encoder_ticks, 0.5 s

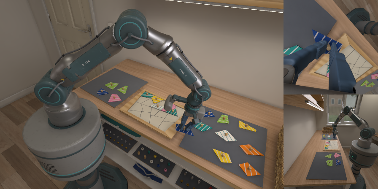R joints 69 49 89 2 51 -79, 246 -537 910, -2 15 -99, -15 98 15, 12. Torso joints 243. Base. Camera -365 -561 1580, 72 30 -62, 38 -93 -1
2832,2601,3062,2075,2623,1147,12,243,0,0,2048

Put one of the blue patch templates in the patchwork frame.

2765,2550,3178,1987,2557,817,9,243,0,0,2048
